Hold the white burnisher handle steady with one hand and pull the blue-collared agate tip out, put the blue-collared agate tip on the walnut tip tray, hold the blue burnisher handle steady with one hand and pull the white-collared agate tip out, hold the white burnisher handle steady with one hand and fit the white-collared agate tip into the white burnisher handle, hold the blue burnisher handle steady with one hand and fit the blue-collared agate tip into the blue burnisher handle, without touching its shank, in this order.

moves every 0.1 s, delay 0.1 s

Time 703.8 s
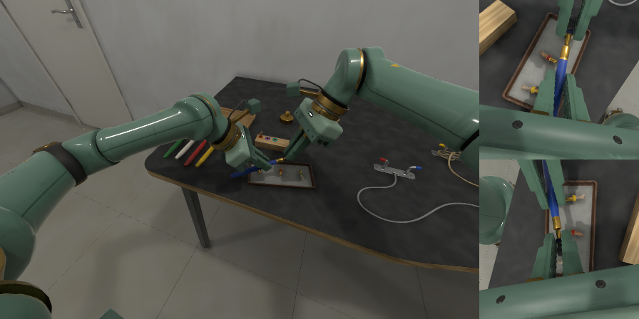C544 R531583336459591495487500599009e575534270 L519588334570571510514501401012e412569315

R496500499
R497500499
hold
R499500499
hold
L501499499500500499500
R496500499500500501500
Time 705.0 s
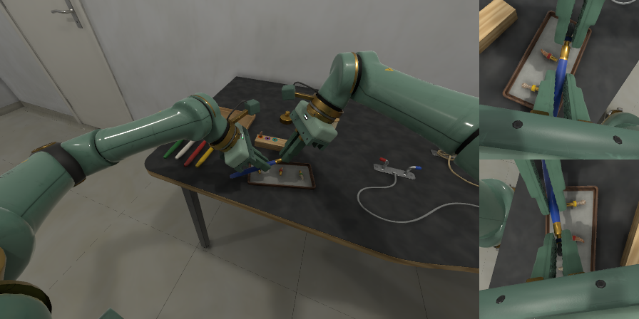C544 R528584336458591497487497599009e577535269 L518588334569571510514500401012e411569314

R493502497514495504500
R494501497516493504500
R494502497515493504500
R495501498514494503500
R496501497508496502500
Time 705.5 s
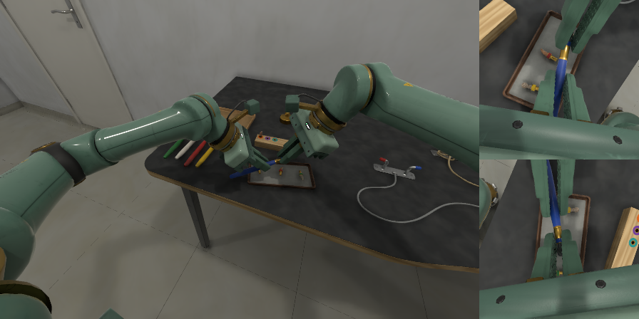C544 R527585336454587517478471593009e590539264 L518588334569571510514500401012e411569315

R495501498503498501500
R495501498
hold
hold
R495501498
R494501498
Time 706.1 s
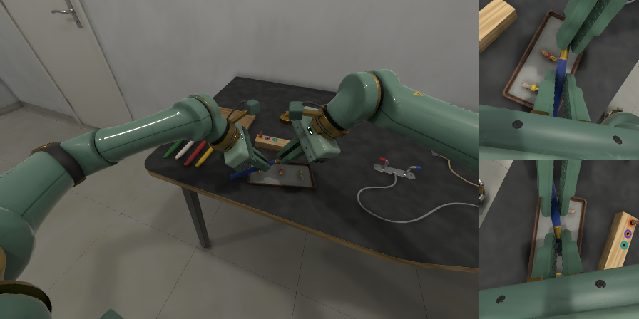C544 R527585336453586521476465591009e591540263 L518588334569571510514500401012e411569315

hold
R495501498
R498499498499499500500
R502498499500499499500
R503497499500499499500
R504498500500500499500
R502498500
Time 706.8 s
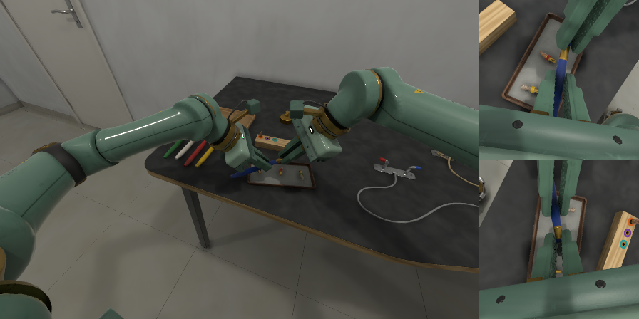C544 R528584336454587520475466591009e591539263 L519588334570570510514500401012e412569315

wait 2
R500499499
R499500499500500500500
hold
R500499500500500500510
R500499499500500500506
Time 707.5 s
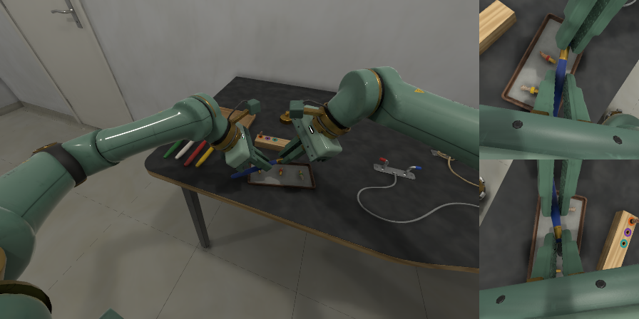C544 R528584336454587520475466591011e591539263 L519588334570570510514500401012e412569315

R500499499
hold
hold
R500499499
R501498499
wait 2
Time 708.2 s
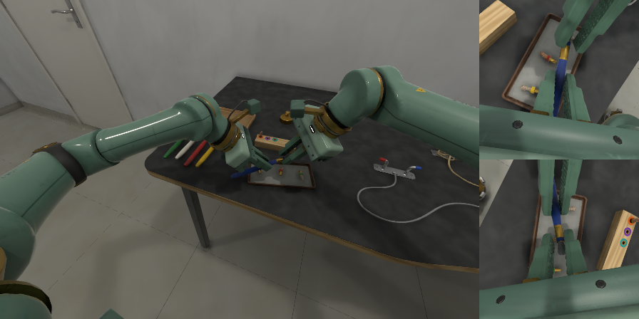C544 R528584336454587520475466591015e591538263 L519588334570571510514500401012e412569315

R500499500500500500485
hold
hold
R500500499
hold
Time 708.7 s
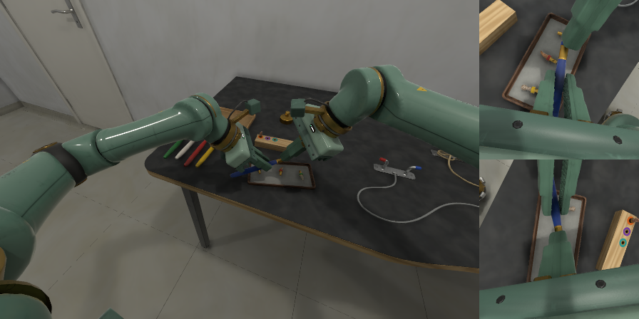C544 R528583336454587520475466591000e591538263 L519588334570571510514500401013e412569315

hold
hold
hold
R500500500500500500517
hold
hold
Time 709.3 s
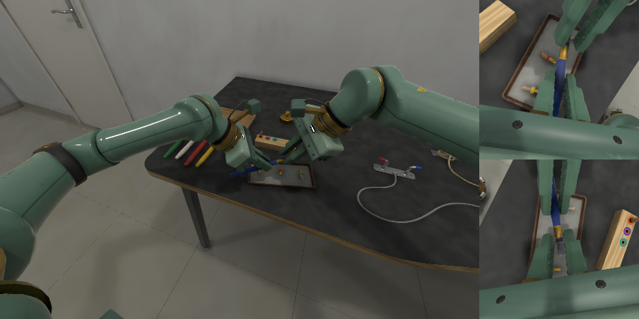C544 R528584336454587520475466591017e591538263 L519588334570571510514500401013e412569315

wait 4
R499500499500499501500
R499501499500499502500
hold
hold
R500499500500500500483
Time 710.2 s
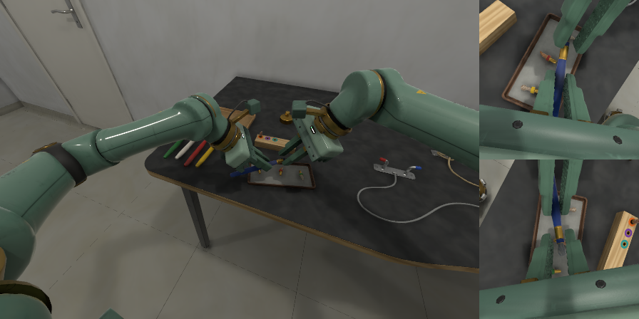C544 R528584336453586519475466591017e592539263 L519588334570571510514500401013e412569315

hold
hold
hold
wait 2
R499500499500500500517
hold
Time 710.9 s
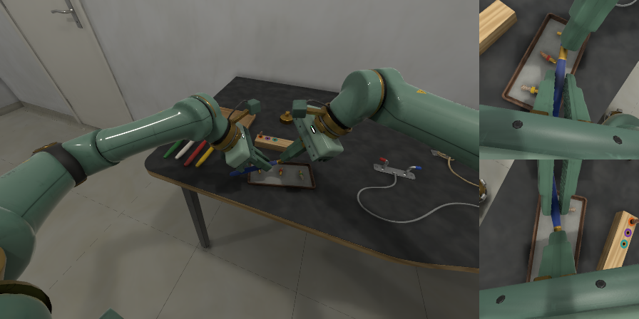C544 R528584336453586519475466591000e591539263 L519588334570571510514500401013e412569315

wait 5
R500500500
hold
hold
hold
R500499499500500502500
R500500499499500504500
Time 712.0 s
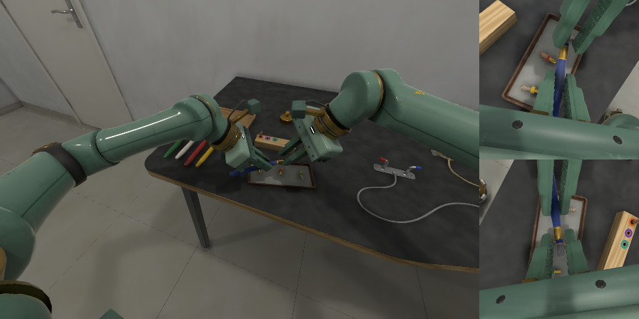C544 R528584336452585519476466591017e592540263 L519588334570570510514500401013e412569315

R501501500499500504500
R501501500499500504500
R500500499500500503500
R500500499500500502500
hold
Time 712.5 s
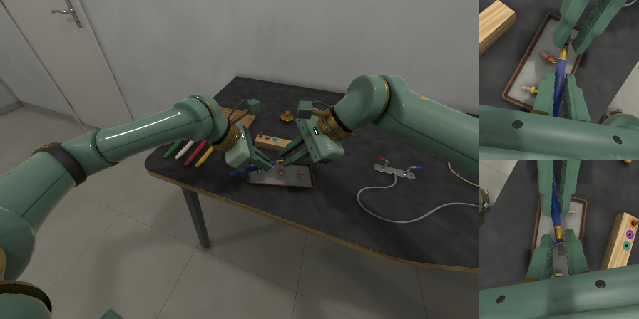C544 R528585336446582518478466591017e592542262 L519588334570570510514500401013e412569315

hold
hold
R500499500500500500483
hold
hold
R499500499
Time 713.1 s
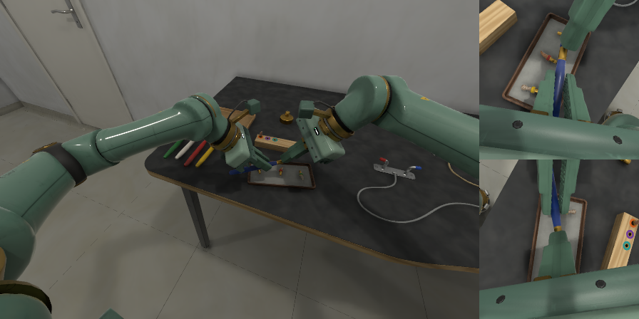C544 R528585336446582518478466591000e592542262 L519588334570571510514500401013e412569315

hold
hold
hold
R500499499500500500518
hold
hold
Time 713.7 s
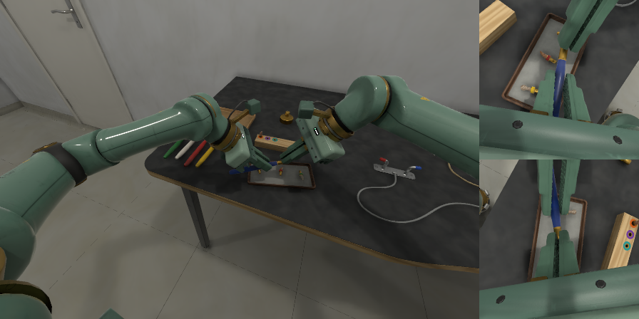C544 R528585336446582518478466591018e592542262 L519588334570571510514500401013e412569315

hold
R500500500499500500500
R500500500495501501500
R500500500491502501500
R500501500487502501500
R500501500485503501500
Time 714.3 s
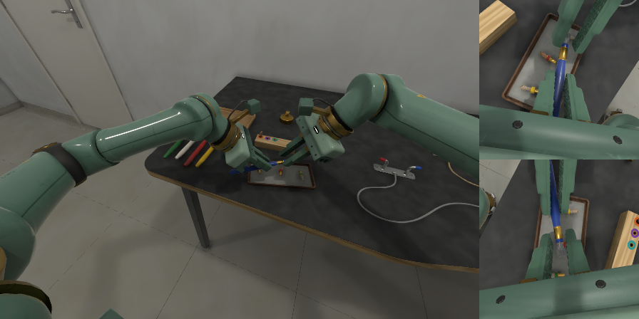C544 R528585336445583510480475595018e588541265 L519588334570571510514500401013e412569315

R500501499484503501500
R500500499487503501500
R500500500491502501500
R500500500494501500500
R499499500497501500500
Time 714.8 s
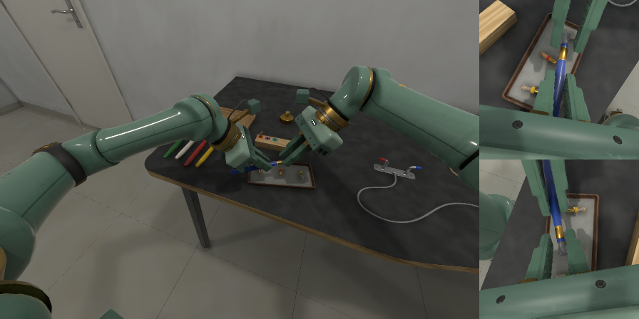C544 R529586336444582493485498599018e577540270 L519588334570571510514500401013e412569315

hold
hold
hold
hold
R500500499499500500500
R500500499499499499500
